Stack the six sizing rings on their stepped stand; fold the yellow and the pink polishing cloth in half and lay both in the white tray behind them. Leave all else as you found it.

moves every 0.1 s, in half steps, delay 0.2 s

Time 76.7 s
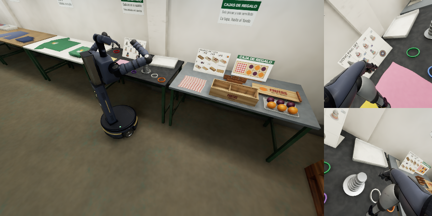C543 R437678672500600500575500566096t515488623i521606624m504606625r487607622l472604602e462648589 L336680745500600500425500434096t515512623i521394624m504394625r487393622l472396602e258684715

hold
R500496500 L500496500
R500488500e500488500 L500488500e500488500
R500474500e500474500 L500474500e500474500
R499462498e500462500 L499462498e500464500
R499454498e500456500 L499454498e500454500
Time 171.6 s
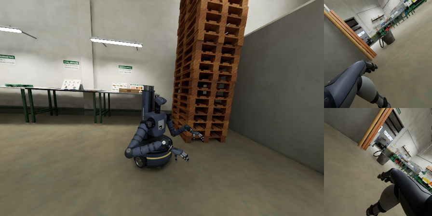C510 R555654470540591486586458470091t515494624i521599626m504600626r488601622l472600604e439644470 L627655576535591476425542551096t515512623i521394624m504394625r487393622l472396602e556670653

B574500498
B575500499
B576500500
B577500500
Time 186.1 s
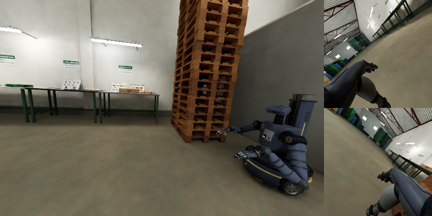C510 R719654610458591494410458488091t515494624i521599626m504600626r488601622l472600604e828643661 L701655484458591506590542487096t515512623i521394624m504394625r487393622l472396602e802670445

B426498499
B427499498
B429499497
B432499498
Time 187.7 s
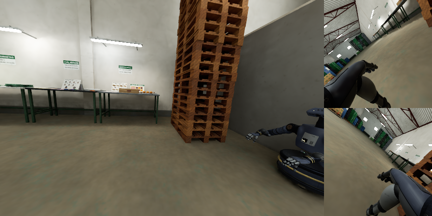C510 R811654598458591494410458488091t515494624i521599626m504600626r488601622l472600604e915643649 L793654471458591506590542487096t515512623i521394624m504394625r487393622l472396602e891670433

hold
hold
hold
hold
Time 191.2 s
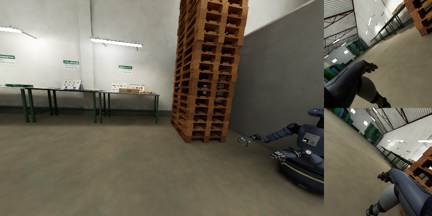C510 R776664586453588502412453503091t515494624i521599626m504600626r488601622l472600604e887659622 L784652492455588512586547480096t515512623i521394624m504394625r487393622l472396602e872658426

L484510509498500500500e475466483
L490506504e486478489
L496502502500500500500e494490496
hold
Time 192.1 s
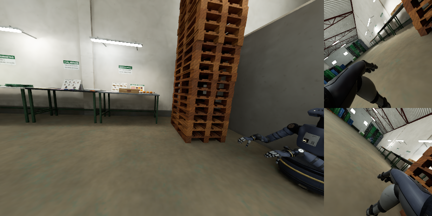C510 R776664586453588502412453503091t515494624i521599626m504600626r488601622l472600604e887659622 L779654497455588511586547479096t515512623i521394624m504394625r487393622l472396602e864648422

Re511542434
R500500500e509536432
Re507532428
Re505528430
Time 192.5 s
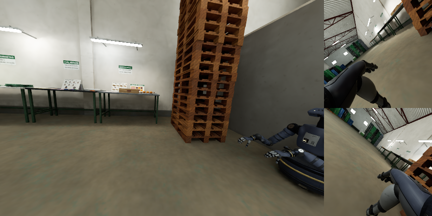C510 R776664586453588501412453503091t515494624i521599626m504600626r488601622l472600604e888664614 L779654497455588511586547479096t515512623i521394624m504394625r487393622l472396602e864648421

Re502518454
hold
hold
hold
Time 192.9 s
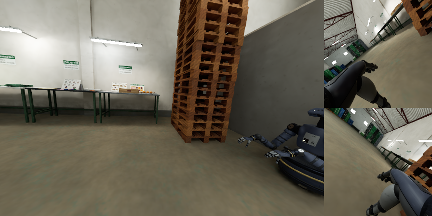C510 R776664586453588501412453503091t515494624i521599626m504600626r488601622l472600604e889670601 L779654497455588511586547479096t515512623i521394624m504394625r487393622l472396602e864648422

R500500500
Le513528521
Le524552541
Le528562553
Le528560559
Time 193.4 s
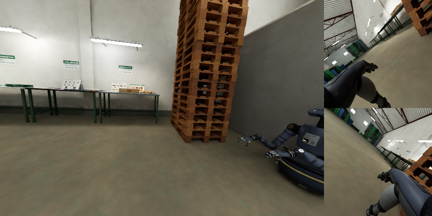C510 R776664586453588502412453503091t515494624i521599626m504600626r488601622l472600604e889670600 L779654497455588512586547479096t515512623i521394624m504394625r487393622l472396602e864650423

Le527556567
Le527552573
Le527548577
Le527542583
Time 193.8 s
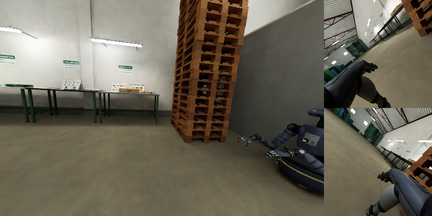C510 R776664586453588502412453503091t515494624i521599626m504600626r488601622l472600604e889670600 L779654497455588512586547479096t515512623i521394624m504394625r487393622l472396602e870663435

Le523532577
hold
Le505506516
hold
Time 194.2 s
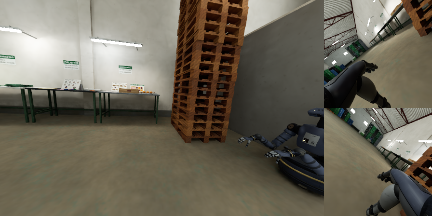C510 R776664586453588502412453503091t515494624i521599626m504600626r488601622l472600604e889670600 L779654497455588512586547479096t515512623i521394624m504394625r487393622l472396602e876671452

hold
hold
R484518497e493494516 L484518505
R466538495e485488515 L467536513
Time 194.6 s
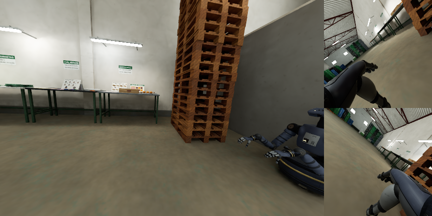C510 R776664586453588502412453503091t515494624i521599626m504600626r488601622l472600604e889670600 L779654497455588511586547479096t515512623i521394624m504394625r487393622l472396602e876672454

R454554494500500498500e478486507 L455552518
R448558490e472482505 L449556518500498500500
R444564488e466480503 L445560520e478490503
R444564490500500500500e462478500 L445560522500498500500e470486499
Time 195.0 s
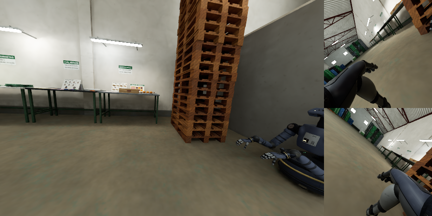C510 R768673585454589501411454503091t515494624i521599626m504600626r488601622l472600604e886668602 L771663500455589511586546479096t515512623i521394624m504394625r487393622l472396602e875672456

R444564490e458478488 L443560518
R442564492500500498500e455478474 L445560520500498498500e469486513
R442562490 L445560520e464482508
R444560490 L445560520e460476506
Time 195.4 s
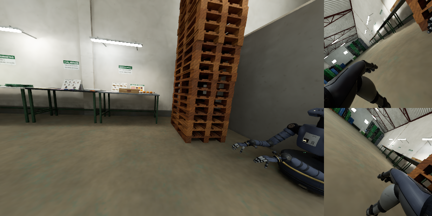C510 R756687583455589502411455503091t515494624i521599626m504600626r488601622l472600604e878663602 L759676504456589510587546480096t515512623i521394624m504394625r487393622l472396602e870670458

R454552492500500500500 L445560520e459474514
R464540493 L445560518500498500500e459474528
R480522495 L443560520
L445558520500498500500
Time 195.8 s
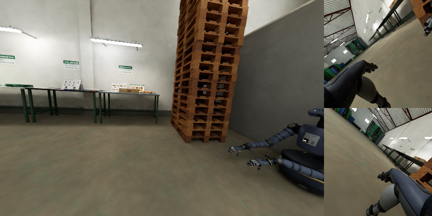C510 R746699581456590502410456503091t515494624i521599626m504600626r488601622l472600604e868657594 L748689508456589510587545480096t515512623i521394624m504394625r487393622l472396602e862665460

L453550516
R500500500 L465538513
L480520507
hold
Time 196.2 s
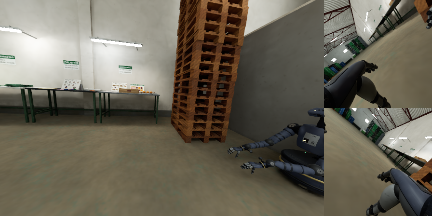C510 R744701581456590502410456503091t515494624i521599626m504600626r488601622l472600604e865654591 L737701512457590509588544481096t515512623i521394624m504394625r487393622l472396602e853659470

hold
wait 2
B500500496
B500500489
R500500500 B500500480
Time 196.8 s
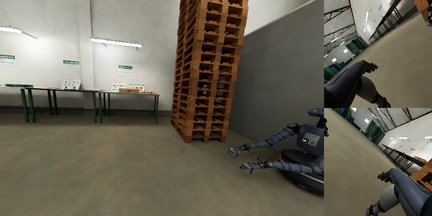C510 R744701581456590502410456503091t515494624i521599626m504600626r488601622l472600604e865654591 L736702513457590509588544481096t515512623i521394624m504394625r487393622l472396602e850656473

R500500502 L500500502 B500500471
B500500464
R502500502 L500498502 B500500457
L500498502 B500500450
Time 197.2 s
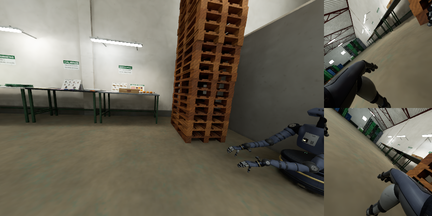C510 R747701590456590504411456508091t515494624i521599626m504600626r488601622l472600604e868654595 L735702523457590511587544477096t515512623i521394624m504394625r487393622l472396602e848656477

R502500502 B500500443
B500500438
B500500433
R500500500 L502500502 B500500428
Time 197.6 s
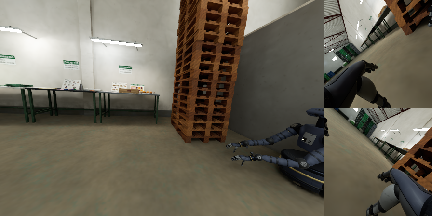C510 R761701621457590511413456522091t515494624i521599626m504600626r488601622l472600604e884655606 L738702556460590518581544463096t515512623i521394624m504394625r487393622l472396602e841656495

B500500424
B500500420
B500500418
B500500416
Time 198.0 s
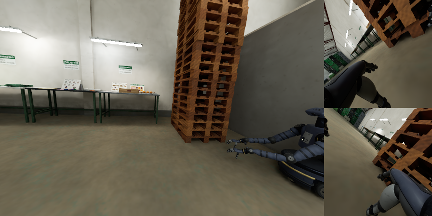C510 R783701651460590519419456538091t515494624i521599626m504600626r488601622l472600604e898655613 L748702592464590526573544448096t515512623i521394624m504394625r487393622l472396602e838656510

B500500415
B500500415
B500500416
B500500417
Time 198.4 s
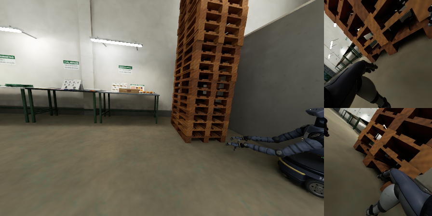C510 R819701684466590528431456557091t515494624i521599626m504600626r488601622l472600604e921655619 L771702636471590534558544432096t515512623i521394624m504394625r487393622l472396602e838656534

B500500419
B500500422
B500500426
B500500431
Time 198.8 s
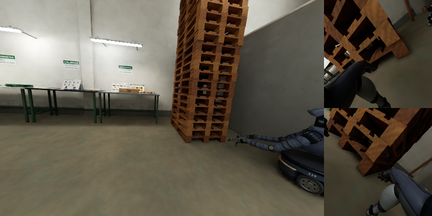C510 R862701707474590536447456572091t515494624i521599626m504600626r487601622l472600604e945655619 L803702672480590540540544420096t515512623i521394624m504394625r487393622l472396602e843656557

B500500436
B500500442
L498500500 B500500448
B500500455
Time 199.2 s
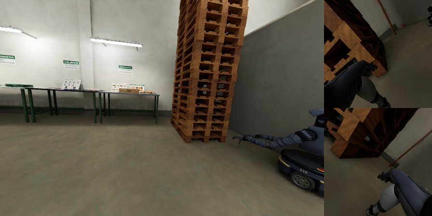C510 R906701719483590541465456582091t515494624i521599626m504600626r487601622l472600604e969655613 L841702698490590543520544413096t515512623i521394624m504394625r487393622l472396602e855656579

R498500500 B500500462
B500500469
L498500498 B500500477
R498498500 B500500486
